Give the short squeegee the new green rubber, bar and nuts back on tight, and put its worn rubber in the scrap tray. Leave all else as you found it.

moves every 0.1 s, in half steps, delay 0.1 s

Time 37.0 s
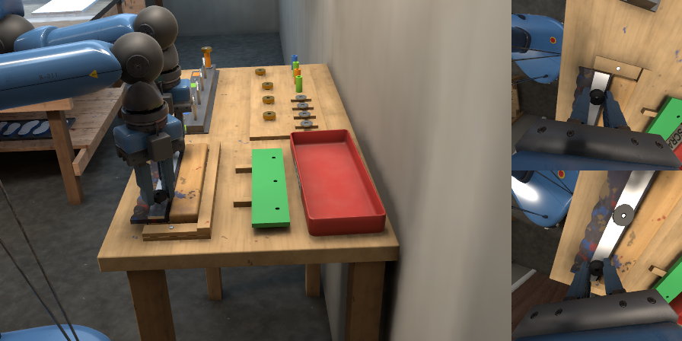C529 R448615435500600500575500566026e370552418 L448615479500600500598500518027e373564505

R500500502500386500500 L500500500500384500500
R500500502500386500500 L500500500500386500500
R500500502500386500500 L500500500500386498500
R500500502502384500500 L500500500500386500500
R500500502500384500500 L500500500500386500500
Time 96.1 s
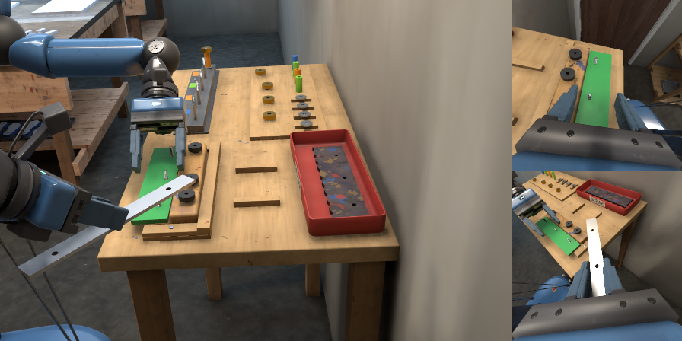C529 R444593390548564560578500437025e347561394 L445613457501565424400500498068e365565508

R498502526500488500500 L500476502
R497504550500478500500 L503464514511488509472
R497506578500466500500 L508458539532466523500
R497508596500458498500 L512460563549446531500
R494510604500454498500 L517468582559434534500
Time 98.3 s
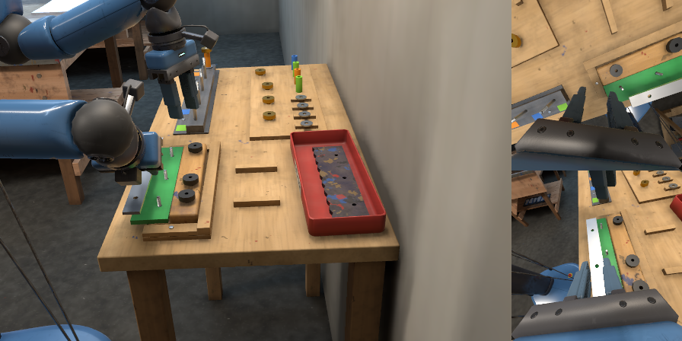C529 R442605445499564576600500502025e364556405 L454601492511599498446504416040e372564507

R517502532
R522502542
R524502544
R517508532
R508514519
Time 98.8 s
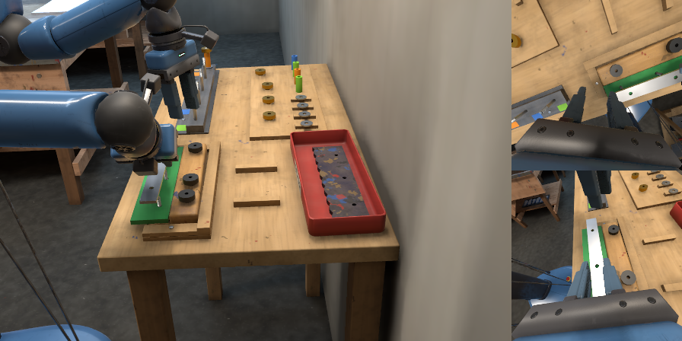C529 R447606454499564576600500502025e369553408 L454601492511599498446504416040e372564507

R503514506502500498500
R502512500
R500510500
R500508500
R500510500
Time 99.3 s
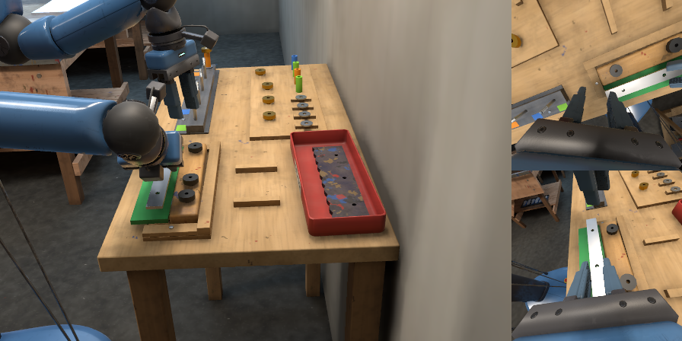C529 R448610456499564577600500502025e371552409 L454601492511599498446504416040e372564507

R500508500
R498508500
R500508500
R500504500
hold
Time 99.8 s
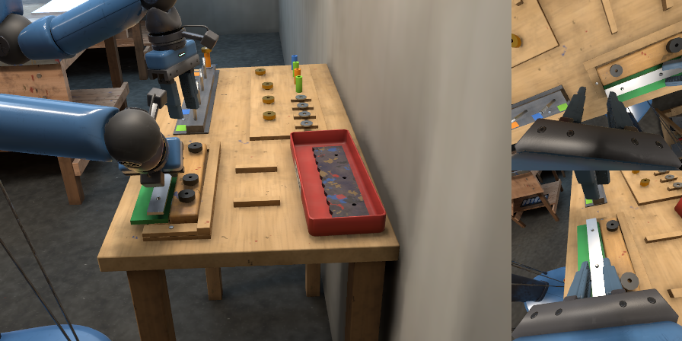C529 R448613456499564577600500502025e372551409 L454601492511599498446504416040e372564507

hold
R498500500500500500510
R500500500500500500509
R500498500
hold
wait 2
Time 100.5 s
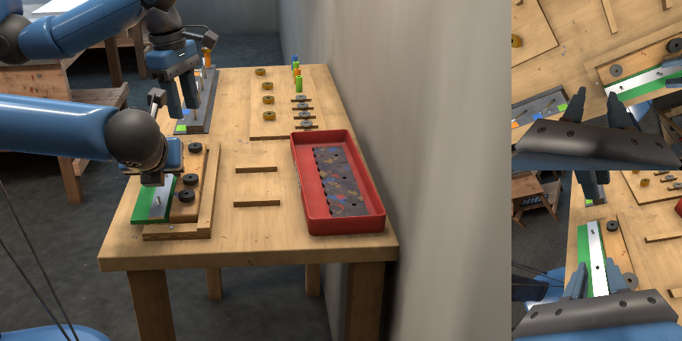C529 R448613456499564577600499502034e372551409 L454601492511599498446504416040e372564507

R500492500 L498502496500502502500
R500478500 L493508485502504504500
R500468496497486486506 L490512475501508506500
R499470492491462463500 L489514469501510506500
R499478488485444444500 L489516465501510508500
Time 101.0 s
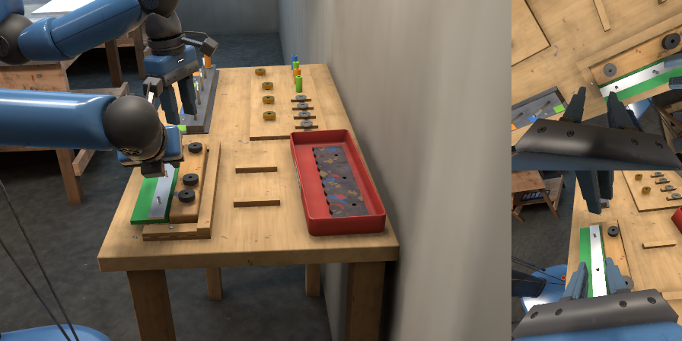C529 R448608455498565576599491510034e371552409 L453603488507600499442503418040e373564506

R501486486484432432500 L489516465501510508500
R501494484484426430500 L489516469501510506500
R501496484484424434500 L490514473501510506500
R501496484484422436500 L494508481
R501496484484420438500 L497502492500502502500
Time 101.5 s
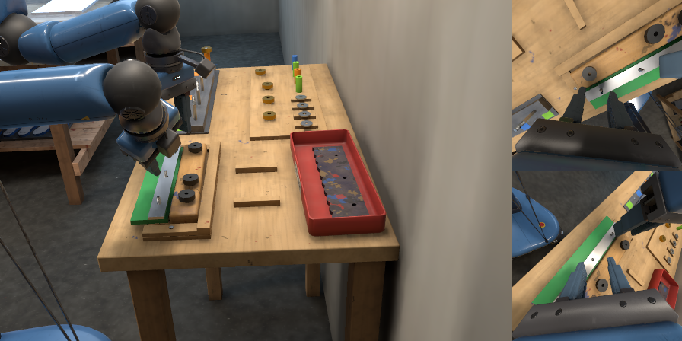C529 R448605451497578562549447569040e371552410 L450607480500600500435500424040e375564504

R501498484483416442500
R501498484485414444500
R502498482485412448500
R502500482482410452500
R503500484484408454500
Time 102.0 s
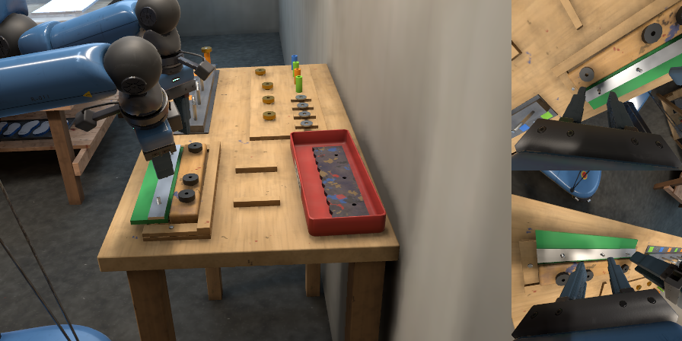C529 R449605446497589546454458578040e371552411 L450608479500600500435500424040e375564504

R501500484484408458500
R502500482483406462500
R502502482483404464500
R503504484483404468500
R503504484482402472500
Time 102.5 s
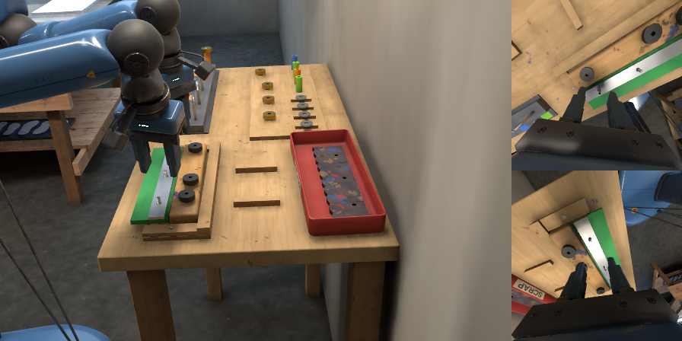C529 R450605441497596529401494510040e372551414 L450608479500600500435500424040e375564504

R502502482484402476500
R502504482484400480500
R501506484481398484500
R501506484481400488500
R501506484483408490500
